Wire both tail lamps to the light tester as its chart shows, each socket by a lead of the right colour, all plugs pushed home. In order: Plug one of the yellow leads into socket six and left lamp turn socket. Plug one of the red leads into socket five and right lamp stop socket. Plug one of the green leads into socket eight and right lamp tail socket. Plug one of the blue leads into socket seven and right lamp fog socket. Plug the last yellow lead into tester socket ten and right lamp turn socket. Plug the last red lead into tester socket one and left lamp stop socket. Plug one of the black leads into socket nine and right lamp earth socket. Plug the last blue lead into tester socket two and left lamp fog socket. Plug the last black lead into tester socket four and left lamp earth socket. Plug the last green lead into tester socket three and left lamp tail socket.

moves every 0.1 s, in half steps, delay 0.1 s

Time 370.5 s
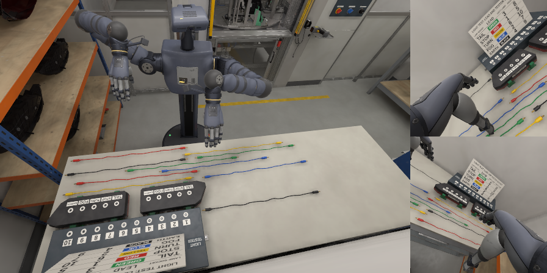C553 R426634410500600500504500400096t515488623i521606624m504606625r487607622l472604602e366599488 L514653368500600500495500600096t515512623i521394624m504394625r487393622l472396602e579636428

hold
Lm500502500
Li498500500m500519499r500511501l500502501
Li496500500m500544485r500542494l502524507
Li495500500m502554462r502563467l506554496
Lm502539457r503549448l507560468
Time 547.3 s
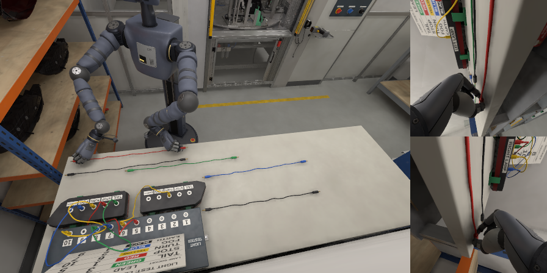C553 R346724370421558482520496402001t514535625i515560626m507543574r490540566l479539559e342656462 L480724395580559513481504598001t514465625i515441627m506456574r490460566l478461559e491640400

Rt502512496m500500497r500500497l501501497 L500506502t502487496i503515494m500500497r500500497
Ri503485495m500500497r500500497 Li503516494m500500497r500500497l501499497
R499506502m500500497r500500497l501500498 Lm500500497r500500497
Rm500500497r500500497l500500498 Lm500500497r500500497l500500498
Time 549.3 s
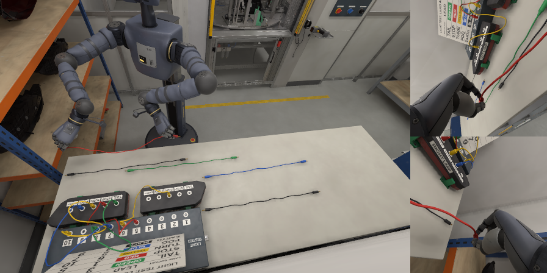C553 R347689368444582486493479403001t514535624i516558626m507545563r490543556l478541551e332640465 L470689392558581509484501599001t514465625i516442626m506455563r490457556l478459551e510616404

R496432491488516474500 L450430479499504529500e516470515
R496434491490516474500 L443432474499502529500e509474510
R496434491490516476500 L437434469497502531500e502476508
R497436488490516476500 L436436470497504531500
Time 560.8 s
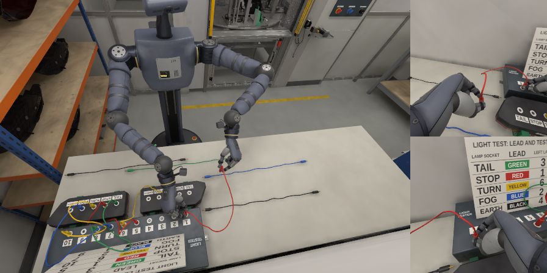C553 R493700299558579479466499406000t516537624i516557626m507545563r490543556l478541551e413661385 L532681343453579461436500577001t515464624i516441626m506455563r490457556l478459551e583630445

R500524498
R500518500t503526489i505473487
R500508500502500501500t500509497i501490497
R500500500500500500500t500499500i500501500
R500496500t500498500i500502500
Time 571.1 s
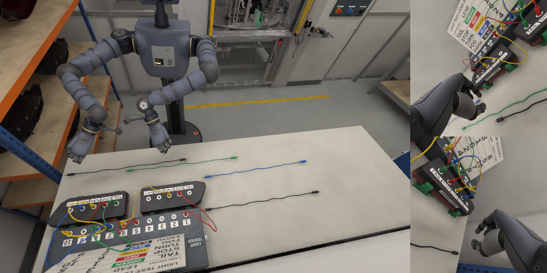C553 R374685350447584489497486401006t515532624i516562626m506544574r490540566l479539559e347639438 L466685367534594503472507596006t515468624i515438625m507457574r490460566l479461560e514617424

R444538499506488525500 L529538518512502462500
R442536499504490526500e484504512 L529536518512502464500e464516496
R443536501504490526500 L529536518512504464500e463516498
R443536501503488524500 L529538520512504462500e469528499
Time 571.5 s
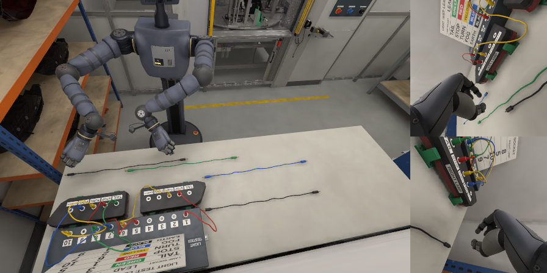C553 R361693349432573488508491401006t515532624i516562626m506544574r490540566l479539559e344641441 L473693371558581509476506597006t515468624i515438625m507457574r490460566l479461560e506620423

R445542500503490524500 L529542518510504465500e473540498
R451546501505490521500 L524546515509504469500e481550498
R465550500504492516500 L519552510507502478500e492566502
R480554501500496508500 L512554507505500487500e501574504
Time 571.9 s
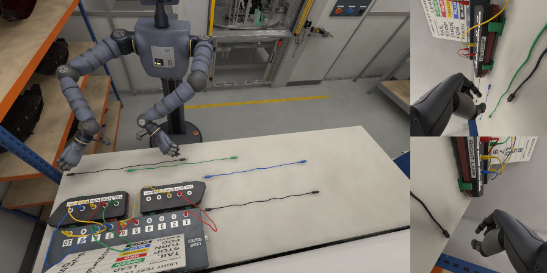C553 R349702349422561484517496401006t515532624i516562626m506544574r490540566l479539559e341643444 L480702375577562513480504598006t515468624i515438625m507457574r490460566l479461560e501629423

R492548500 L507548504503500493500e501562506
R498534500500500502500 L502536501e501544506
R502514500 L500516502e500524502
L500504502
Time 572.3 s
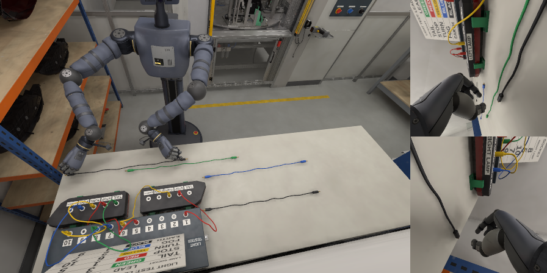C553 R347711349420558484518497402006t515532624i516562626m506544574r490540566l479539559e343648443 L481711375580559514481503598006t515468624i515438625m507457574r490460566l479461560e500642424

hold
hold
R499514504 L500514500e499518502
R499530506500498500500 L500528502e504538507
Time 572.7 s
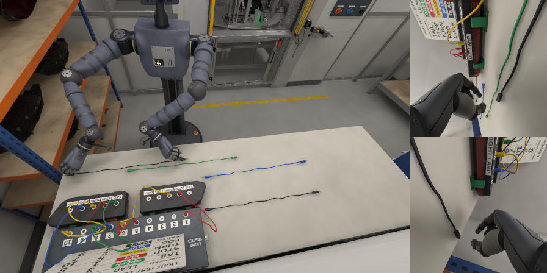C553 R348711349421558484518497402006t515532624i516562626m506544574r490540566l479539559e343648443 L481711375580559514481503598006t515468624i515438625m507457574r490460566l479461560e501643424

R499542506 L501542504e500548510
R499548504 L501550504e495550513
R501546504 L500546502e493548514
R502536500 L500536500e495542513
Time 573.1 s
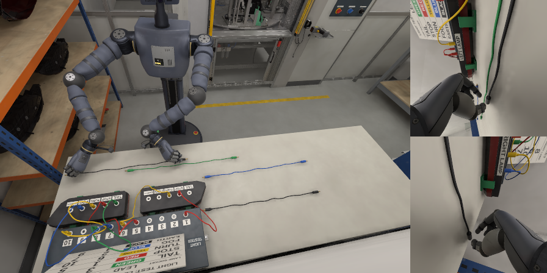C553 R347721350421558483519497402006t515532624i516562626m506544574r490540566l479539559e345652443 L481721376580559514480503598006t515468624i515438625m507457574r490460566l479461560e501652426

R500524500 L500524500e496532511
R500514502 L500516502e500520508
R500510502i499500500
Rt501499501 L500508502500500500500
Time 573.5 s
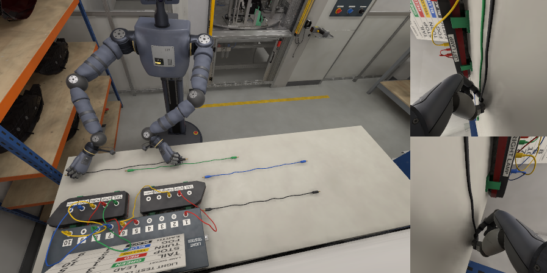C553 R347725350420558483519496402006t514532624i515563626m506544574r490540566l479539559e347655443 L481725376580559514481503598005t513468624i515437625m507457574r490460566l479461560e500659429

Ri500499499 L502508500
Rt502499501 Lt502496499i501505499m500500499r500500499l500500499
Rt502505500i501494500 Lt502492498i501509498m500500497r500500497l500500497
Ri501495500 Lt503488497i502512496
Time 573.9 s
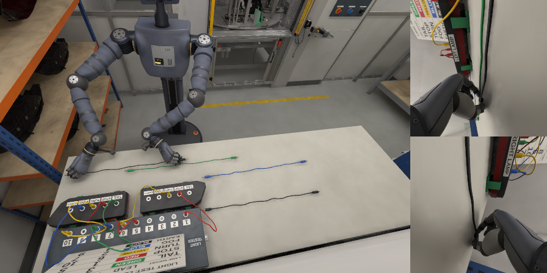C553 R347725350420558483519496402006t513532624i515563625m506544574r490540566l479539559e347655443 L481725376580559513481504598004t514466623i515438625m507457573r490460566l479461559e500659429

Rt502506500i501494500 Li502512496m500500497r500500497l501500497
Rt501505500i501492499 Lm500500497r500500497
Rt502503499i501494498 Lm500500497r500500497l501499498
Rt502507497i502489496m500500498r500500499l500501499 Lm500500497r500500497l500500498
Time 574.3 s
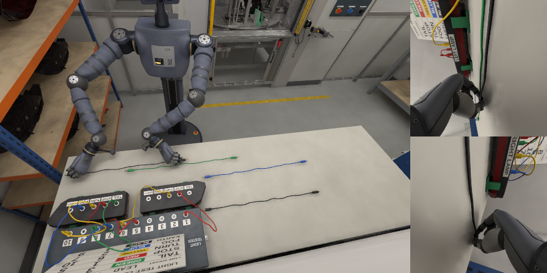C553 R348724350420558482519496402001t513536625i515561627m506544574r490540566l479539559e348655443 L481725376580559513481504598000t514462623i516439625m507456569r490460562l479461555e500659429

Rt503512495i503485494m500500497r500500497l501500497 Lm500500497r500500497l500500498
Rt503512496i503484495m500500497l501500497
Rm500500497r500500497l501500497 Lm500500497r500499498l500499498
Rt502511496m500500497r500500497l500500498
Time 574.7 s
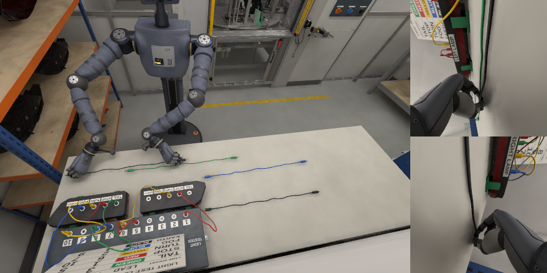C553 R348724350420558482519496402000t514537624i516560626m506544571r490540563l479539557e348655443 L481725376580559513481504598000t514462623i516439625m507456566r490460559l479461553e500659429

Rm500500497l500500498
Rm500500497r500500497l500500498 Lm500499498r500499499l500499499
hold
R499506502t502514495i503482493m500500497r500501497l500501498 L500506502t502489496i502515495r499499499l500499499
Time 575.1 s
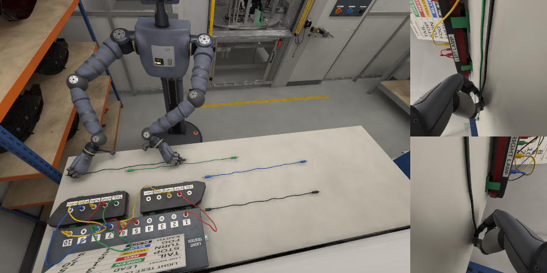C553 R348724350420558482519496402000t514537624i516560626m506544567r491540560l479539554e347655443 L481725376580559513481504598000t514462623i516439625m507456563r490459557l478459551e500659429

R499502502t502515495i503481493m500500497 L500502502i503516495r499499499
R500490502m500500497l500501498 L500490500e510502500
R504474501i503481493r499501499l500501499 L498472500t502488496r500498499e513492495
R519456502501500498500t502514495i503484494m500501498l500501499 L506456499498498500500t502490497i502512496
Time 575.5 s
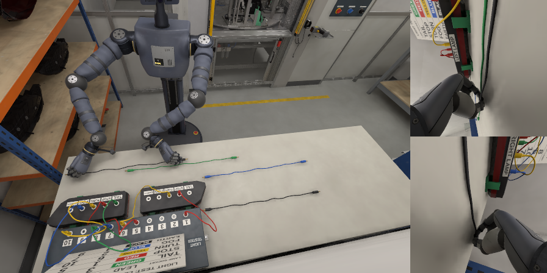C553 R348723350421558483519497402000t514537624i516559626m506544564r491541557l479540552e347654443 L481723376580559514481503598000t514463623i517441625m507455562r490458556l478458551e501660429

R538448504501500496500t502509497i502490496r499501499l500501499 L518448498495496503500t501494499i500507498
R560448501501500494500t501508498i501491497r500501499 L536450498491492506500t501496499i500505498
R580452500500502492500 L554454496489490507500m499500501r500500501
R594456499502502489500m500500501r500501500l500500501e531484472 L567458495487488507500l500500501
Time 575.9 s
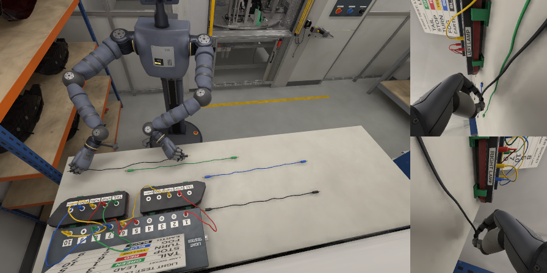C553 R358713351423562483519496402001t514536624i516559626m506545563r490542556l478542551e346650442 L486712375577562514476508597001t514464624i516440625m507455562r490457556l478458551e508654426

R598458500502502489500e534480472 L570458494485486507500t501494498
R598456500502502489500 L571458496485486507500
R597458500502502489500 L569458496485488507500
R597460500502502489500 L569458496485488507500e564472510
